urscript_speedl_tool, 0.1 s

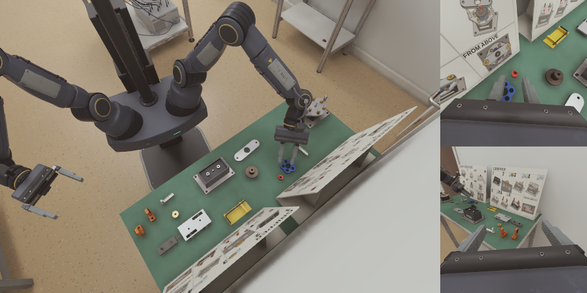R -486 677 189, 92 20 -33, -32 -11 -94, 110. L 205 814 354, -13 71 -69, -98 0 18, 33. Base. Camera 890, -4 89 45, 100 4 0

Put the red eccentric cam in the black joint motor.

speedl(in_tool([0.000, 0.000, 0.000, 0.00, 0.00, 0.00]), a=5) # right
rq_move(0) # right
speedl(in_tool([0.029, 0.008, 0.068, -0.39, 0.01, 0.36]), a=5) # left
rq_move(179) # left
set_base([0.000, 0.000, 0.00])
